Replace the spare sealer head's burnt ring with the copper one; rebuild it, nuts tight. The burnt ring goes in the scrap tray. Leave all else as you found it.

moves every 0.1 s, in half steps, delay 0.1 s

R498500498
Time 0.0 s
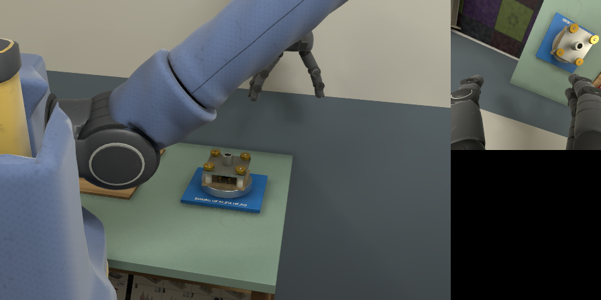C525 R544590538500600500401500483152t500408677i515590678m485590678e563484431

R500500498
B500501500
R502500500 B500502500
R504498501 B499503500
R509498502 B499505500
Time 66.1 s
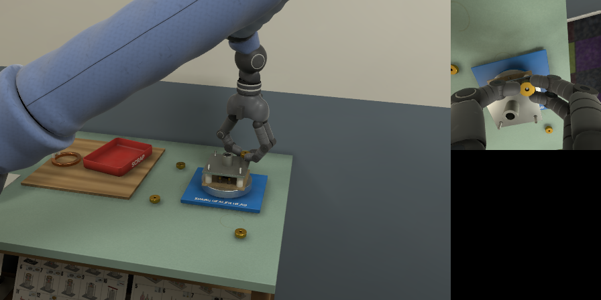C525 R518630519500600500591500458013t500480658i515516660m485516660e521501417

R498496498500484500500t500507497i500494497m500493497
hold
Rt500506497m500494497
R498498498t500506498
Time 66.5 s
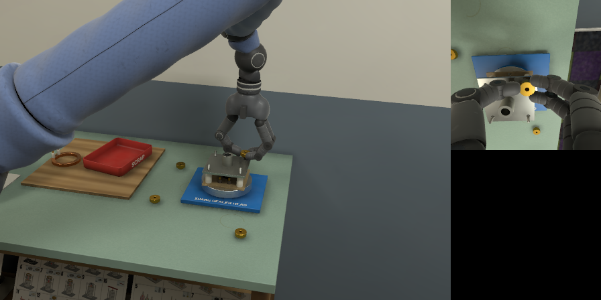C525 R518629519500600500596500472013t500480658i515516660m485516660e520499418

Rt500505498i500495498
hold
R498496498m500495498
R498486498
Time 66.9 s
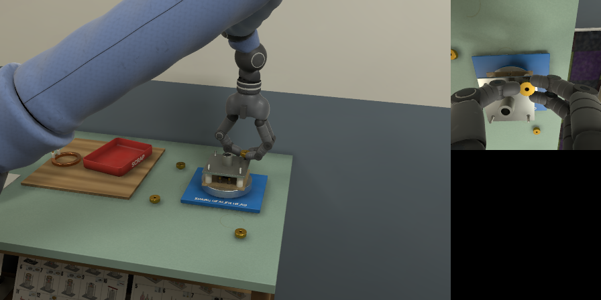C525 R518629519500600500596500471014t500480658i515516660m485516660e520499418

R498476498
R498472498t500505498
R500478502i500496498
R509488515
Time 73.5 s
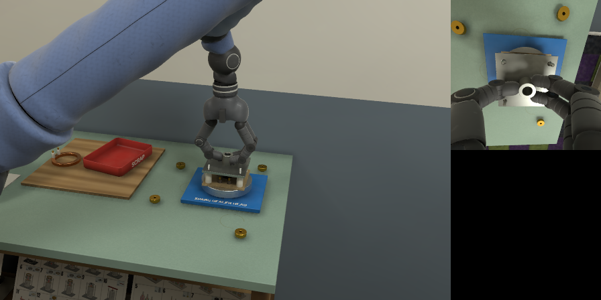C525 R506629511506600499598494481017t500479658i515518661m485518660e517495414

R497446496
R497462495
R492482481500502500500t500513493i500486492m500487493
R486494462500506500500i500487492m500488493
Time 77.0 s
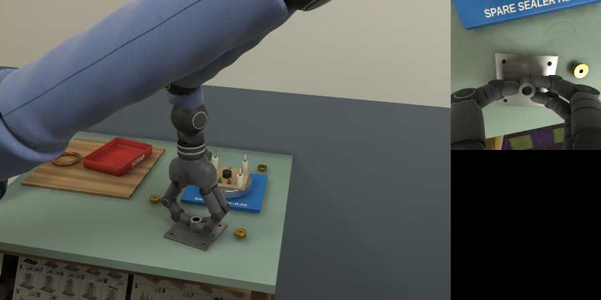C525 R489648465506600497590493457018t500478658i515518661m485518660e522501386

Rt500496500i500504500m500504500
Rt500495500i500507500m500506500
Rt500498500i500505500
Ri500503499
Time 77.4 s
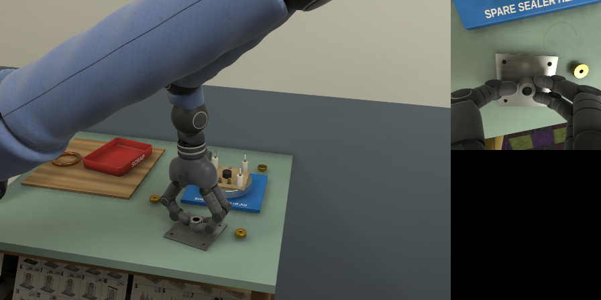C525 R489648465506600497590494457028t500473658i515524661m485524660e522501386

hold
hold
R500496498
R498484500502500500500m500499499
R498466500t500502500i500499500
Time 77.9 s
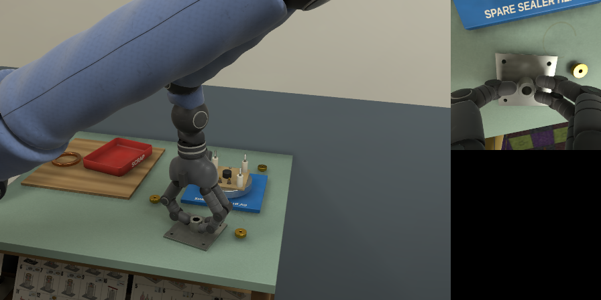C525 R490647465506600497590494457030t500473658i515525660m485526660e521501386

R500440500t500506498i500496498m500496498
R503422505500502500500t500501500i500499500m500499500
R508416519500504502500t500506497i500495498m500495498e475476466
R520426537500506502500t500499500i500500501m500500501e491494487
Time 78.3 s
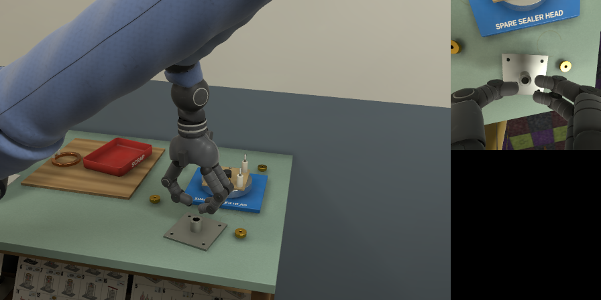C525 R490633466506600498590494456024t500476658i515523659m485523659e516495379

R535446562500508502500t500505499i500496499m500496499e506502521
R543466581498510502500t500499502i500500501m500500501
R550486596501512504500t500498502
R555498601502514502500
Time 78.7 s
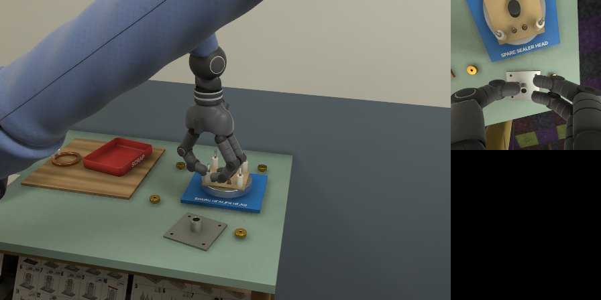C525 R498622481504600498587496450019t500479658i515521659m485521659e516494382

R557502601502514502500m500501501
R553502602502514502500
R552502600502514502500
R551508592502512500500
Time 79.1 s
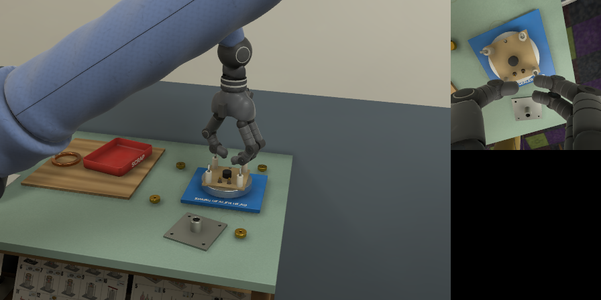C525 R510622503501600498581498441022t500477659i515521660m485522660e521498399

R544522577504510499500
R532532559504508499500
R520530539504506499500
R511522522
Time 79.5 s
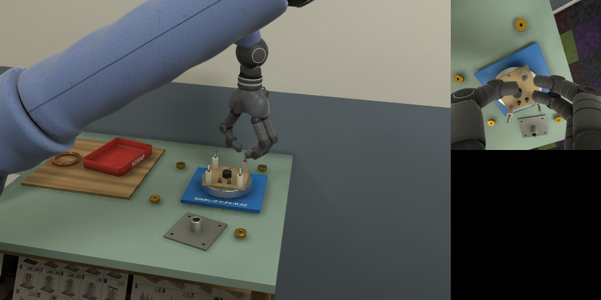C525 R519627518499600499577500436022t500476659i515521660m485522660e524504414

R504510507
hold
R500500498
R498500498500502500500
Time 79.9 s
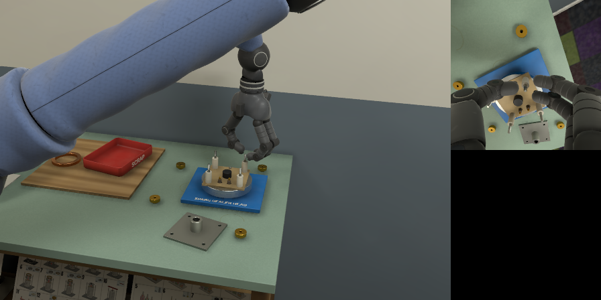C525 R520629520500600500576500435022t500476659i515521660m485522660e525506417

R498500498
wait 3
R500500498
hold
hold
R499508496
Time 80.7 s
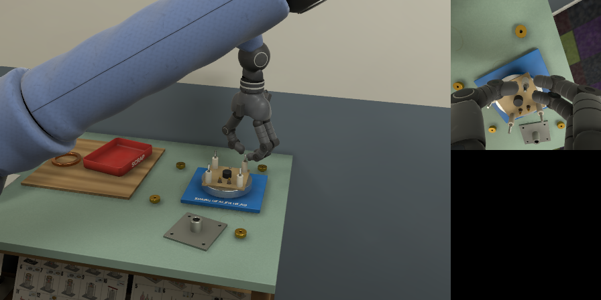C525 R520629520500600499576500435022t500476659i515521660m485522660e525507417

R499520496502500500500
R498530498
R498532498t500505500i500496501m500496500
R498528498t500506500m500495500
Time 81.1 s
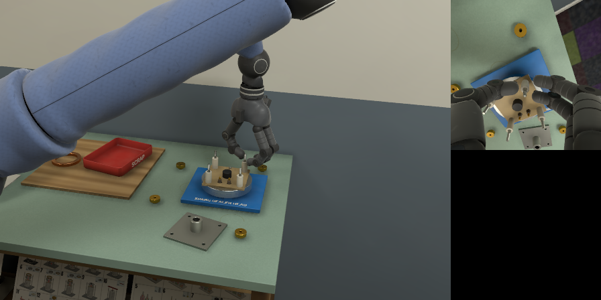C525 R520634520500600500576500435022t500477659i515521660m485522660e526509417

R498518498i500495500m500495500
Rt500504500i500494500m500495500
Rt500503500i500495500m500495500
Rt500500499i500495500m500495500
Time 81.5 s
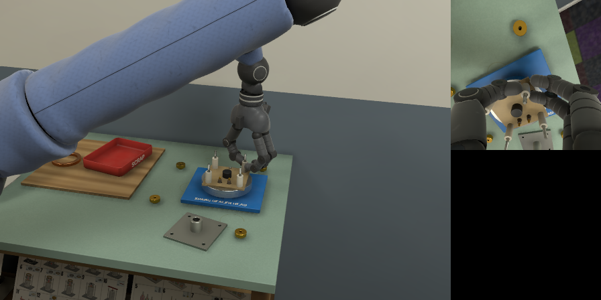C525 R520637520500600500576500435010t500483659i515515660m485516660e527511418

Rt500498500i500495500m500500499
R500500498i500495500
Rt500501499i500500499m500498499
Rt500504498i500499498m500495499
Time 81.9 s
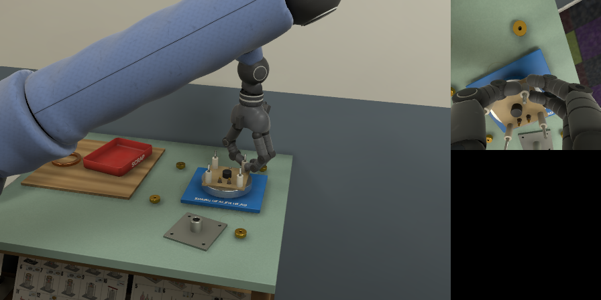C525 R520637520500600500576500435008t500481659i515509660m485515660e527511418

R498498498t500507497i500497498m500493498
R498490498t500508497i500496498m500493497
R498480498t500507496
R500460498t500508496i500497499m500491496
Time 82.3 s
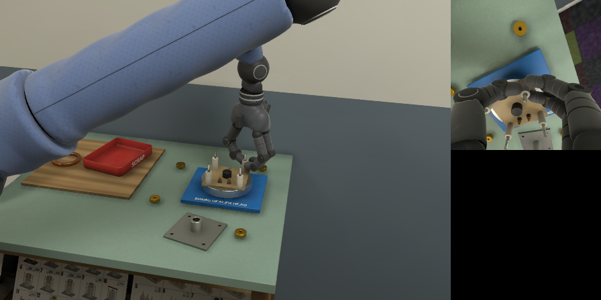C525 R520636520500600500576500435004t500484659i515507658m485514661e527510418

R500444498
R498440498
R498446498
R498464498
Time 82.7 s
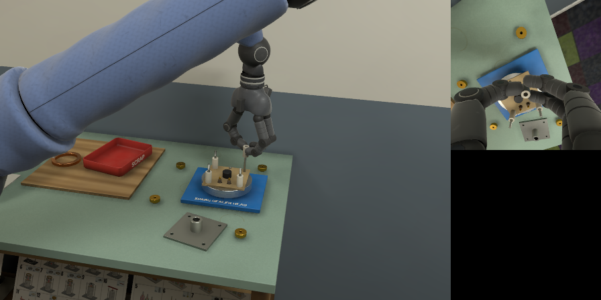C525 R520624520500600501576500435003t500484659i515505657m485514661e524505415

R500482500
R496496511500498500500
R491504528500494500500
R486520552500492500500
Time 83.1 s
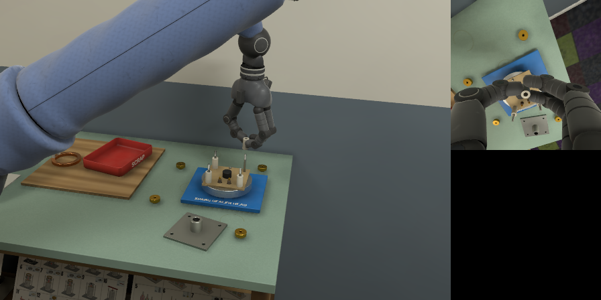C525 R519621522500600500576500436003t500484659i515504657m485514661e522502416

R481538569500490500500
R480554573500490500500
R479564571500490500500e523574577
R482568563502490500500e533596565
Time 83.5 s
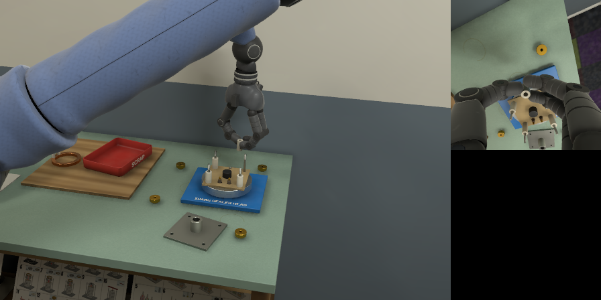C525 R516630537500600499581500441003t500484659i515504657m485514661e522506431

R486570552502492500500e519574555
R489560535502494500500
R491548518
R497536505m500490495
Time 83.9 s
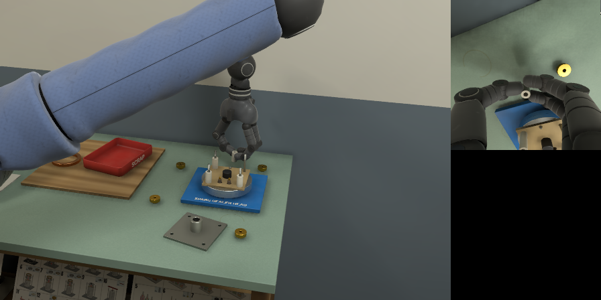C525 R513644547499600499584500446003t500484659i515504657m485514661e526521445

R498524498
R498512498
hold
R500502498
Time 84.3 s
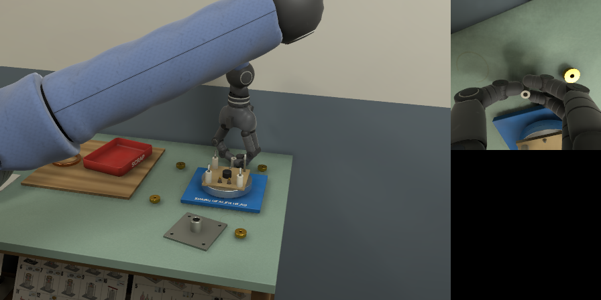C525 R513648548499600499584500446003t500484659i515504657m485515661e526524446

R500502498502500500500
hold
hold
R500500498
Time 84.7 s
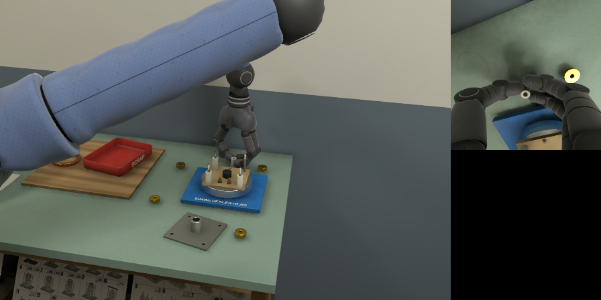C525 R513648548499600500584501446003t500484659i515504657m485515661e527524446

hold
hold
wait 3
Rt500506497m500489494
hold
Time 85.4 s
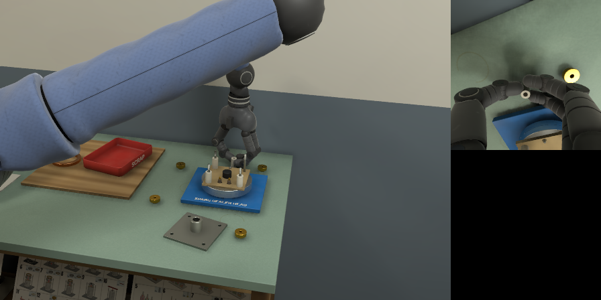C525 R513648548499600500584501446003t500484659i515504657m485514661e527524446

Rt500505498m500492496
Rt500502499m500497499
Rt500499500i500501500m500501500
Rt500498500i500502500m500502500
Rt500496500i500504500m500504500
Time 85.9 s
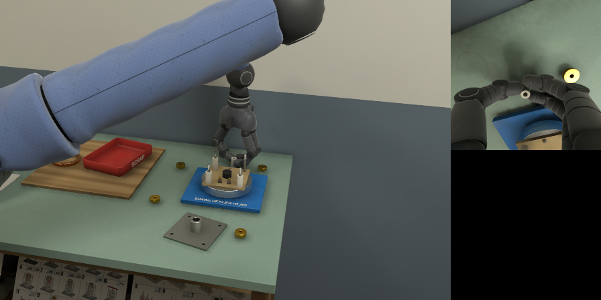C525 R513648548499600500584501446003t500484659i515504657m485515661e527524446

Rt500495500i500505500m500505500
R498498498t500493500i500514502m500507500
Rt500496499i500513502m500504499
Ri500510502
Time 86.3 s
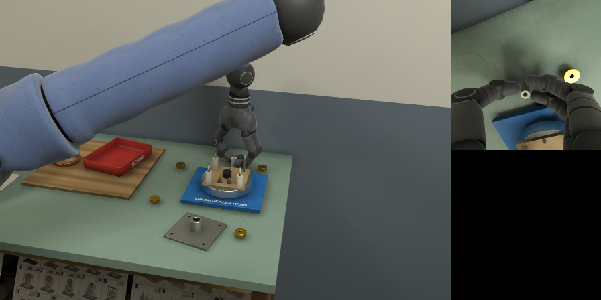C525 R513649548499600500584501446015t500478659i515511658m485520661e527524446

Ri500505501
hold
hold
R500498498
R500488498
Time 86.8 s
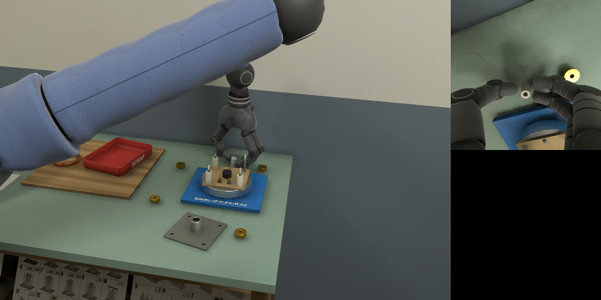C525 R513648548500600500584501446023t500476658i515521660m485522660e527524446

R498472498
R498446498
R497426495
R493418483500506500500
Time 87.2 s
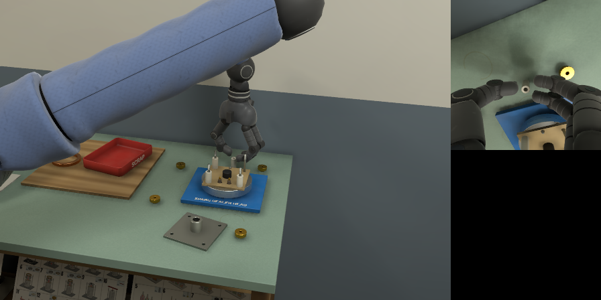C525 R513642548500600500584501446023t500476658i515522660m485522660e526520444

R488422470500512498500e473430469
R479438445498522500500e463410456
R471454424498532500500e475430438
R468476409498538500500e483446426
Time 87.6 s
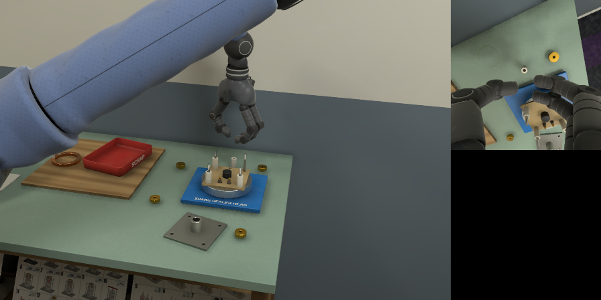C525 R511626541500600501579500438023t500476658i515522660m485522660e520506436

R464492399498542500500e485452423
R461498396498544500500e498474417
R463504397498544502500e512498416
R468516412498538502500
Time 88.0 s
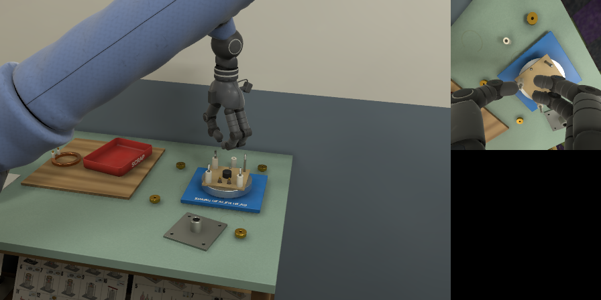C525 R503623521501600500556500417023t500476658i515522660m485522660e518497418

R472526430498530500500
R478530451498520500500
R487524468498512500500
R493514483
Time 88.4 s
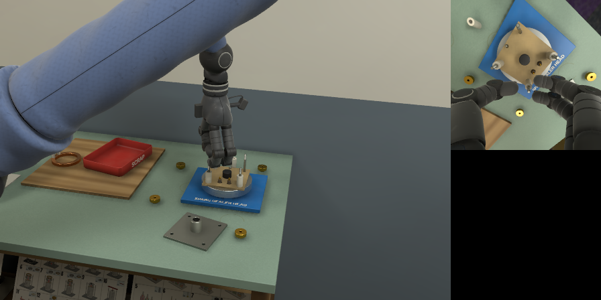C525 R498627505500600500536500407023t500476658i515522660m485522660e521499406

R497504495500502500500
hold
hold
R498510500
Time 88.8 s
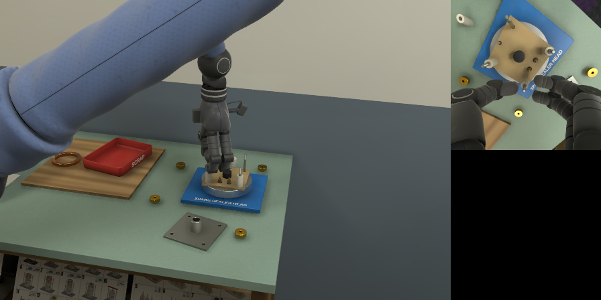C525 R497629503500600500533500406023t500476658i515522660m485522660e521500405

R496522499
R498532498
R498534498t500505500i500496500m500496500
R498526498t500506500m500495500
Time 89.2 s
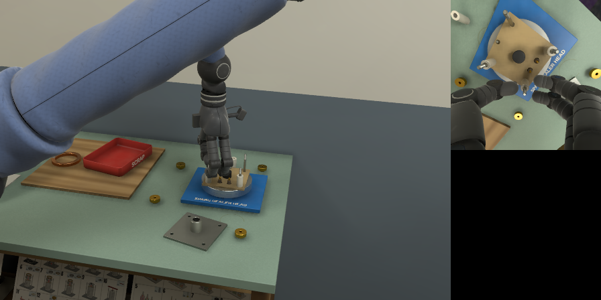C525 R497633503500600500533500406023t500476658i515522660m485522660e523502407

R498516498i500496500m500495500
Rt500503500i500496500m500495500
Rt500503500i500496500m500495500
Rt500498500i500496500m500495500
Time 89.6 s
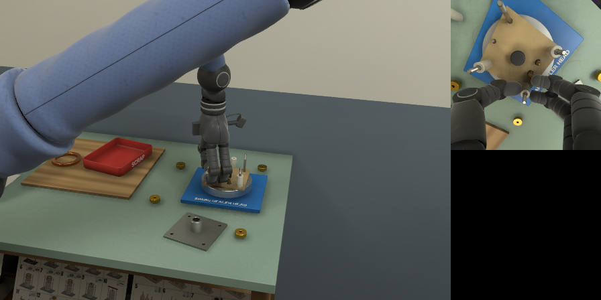C525 R497637503500600500533500406013t500482658i515517660m485516660e524504408

Ri500495500m500500499
Rt500501500i500499500m500499499
Rt500505498i500499499m500498499
Rt500508497i500496497m500495498
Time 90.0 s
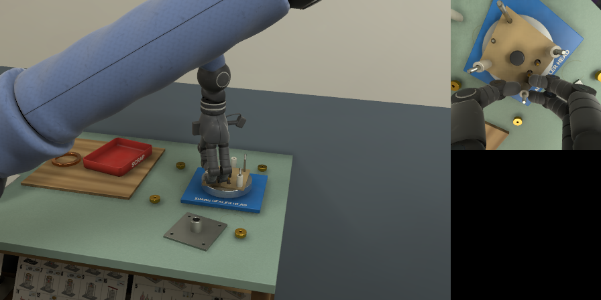C525 R497637503500600500533500406011t500480658i515514660m485514660e524504408

Ri500495497m500494497
R498492498t500506497i500494497m500493497
R498480498
R498458498
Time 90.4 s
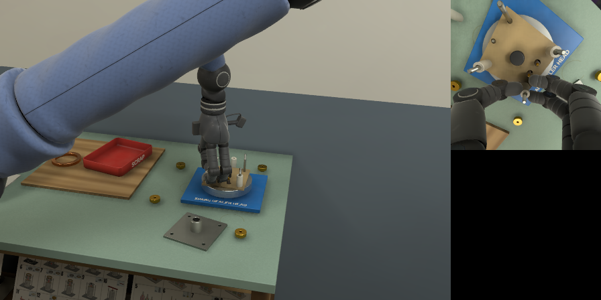C525 R497637503500600500533500406008t500483658i515514660m485514660e524504408

R500444498t500507497m500492497
R500438498
R498446498
R498464498i500499500m500491495
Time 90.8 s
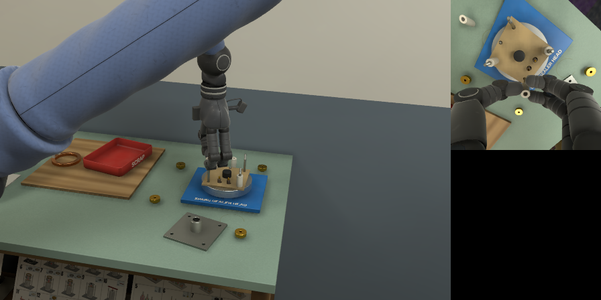C525 R497626503500600500533500406005t500484658i515508657m485514661e520498404

R496482501
R487496505500508502500
R470504512500518500500
R445522523500530500500
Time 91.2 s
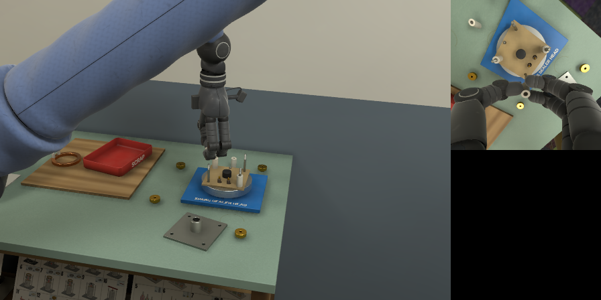C525 R496621504500600500531500405004t500484658i515508657m485514661e519496403

R427542533498540500500
R421560534500544500500
R423570534500542500500
R434570527500536502500e516550578
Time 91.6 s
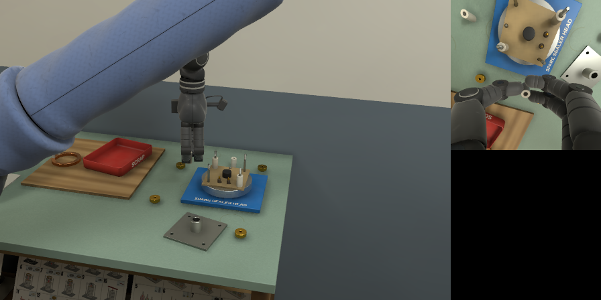C525 R482629510500600499504499400004t500484658i515508657m485514661e522503417

R449570520502528502500
R468560513502518502500
R485548505
R494532499
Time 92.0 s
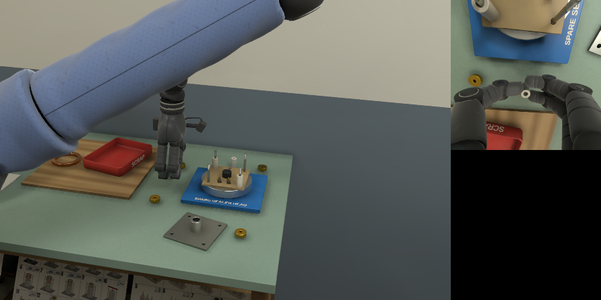C525 R471644515500600499482499402004t500484658i515508657m485514661e525512433

R498520498502500500500
R498510498
hold
hold
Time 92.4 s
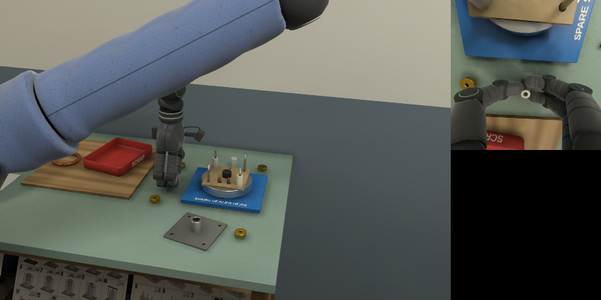C525 R470648516500600500482500402004t500484658i515508657m485514660e526516435

R500500498
hold
hold
R498500498
